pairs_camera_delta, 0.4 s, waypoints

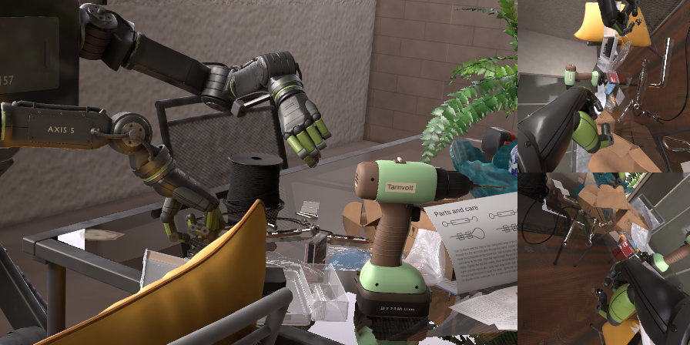R -107 121 1433, -2 97 25, 99 -2 15, 3, tips 17 34 106, 18 61 108, 7 43 73, -10 40 65, -22 40 58. L 109 -11 1588, 53 84 6, 16 -17 97, 13, tips 17 -27 106, 17 -67 107, 7 -43 74, -10 -40 66, -21 -40 59. Camera 481, 7 -97 -24

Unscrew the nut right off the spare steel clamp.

R: position x=-1 y=+0 z=-1 rotation rx=-2.5 ry=+39.2 rz=+9.3 grip=+1 thumb thumb_x=+0 thumb_y=+0 thumb_z=+0 index index_x=+0 index_y=+0 index_z=+0 middle middle_x=-1 middle_y=+1 middle_z=+2 ring ring_x=+0 ring_y=+0 ring_z=+1 little little_x=+0 little_y=+0 little_z=+1 | L: position x=+0 y=+0 z=+0 grip=+1 thumb thumb_x=+0 thumb_y=+1 thumb_z=+0 index index_x=+0 index_y=-1 index_z=+0 middle middle_x=+0 middle_y=+0 middle_z=-1 ring ring_x=+0 ring_y=-1 ring_z=-1 little little_x=+0 little_y=+0 little_z=-1
